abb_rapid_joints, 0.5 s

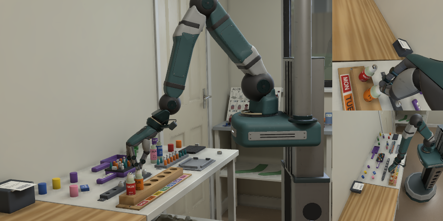R joints -16 27 137 -23 0, 477 135 117, 3 1 -100, 96 28 3, 0, tips 14 44 123, 22 51 126, 3 47 125. Torso joints 736. Base. Camera 245 1611 487, 9 -99 -12, -100 -8 -4
MoveAbsJ [-16.0,27.4,137.2,-23.1,-0.2], vmax, fine, tool0;
g_MoveTo 0.0;
Set_thumb [14.4,43.6,122.7];
Set_index [22.4,51.3,125.6];
Set_middle [3.5,47.4,124.9];
Set_torso [735.8];
Set_base [0.0,0.0,0.0];

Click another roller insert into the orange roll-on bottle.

MoveAbsJ [-16.0,25.7,137.4,-21.2,-0.1], vmax, fine, tool0;
Set_thumb [16.4,50.8,121.0];
Set_index [20.0,44.6,123.3];
Set_middle [4.7,47.6,124.0];
